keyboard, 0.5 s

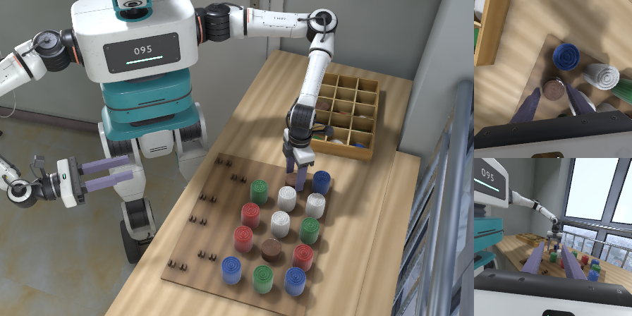R -291 894 800, 94 0 34, 34 0 -94, 44. L 180 1105 943, 0 100 0, 29 0 -96, 67. Base. Camera 1935, 0 73 68, 100 0 0

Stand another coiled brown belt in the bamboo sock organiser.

L> a1 x16
